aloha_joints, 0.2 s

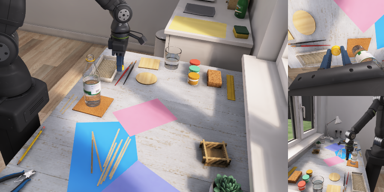R joints 55 26 110 0 43 -155, 254 -341 128, 0 -1 -100, -99 -17 0, 30. Camera -655 -639 693, 79 16 -60, 25 -97 7
[0.968, 0.453, 1.925, -0.005, 0.757, -2.702, 0.27]

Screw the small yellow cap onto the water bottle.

[0.979, 0.331, 1.915, -0.005, 0.893, -2.714, 0.00]
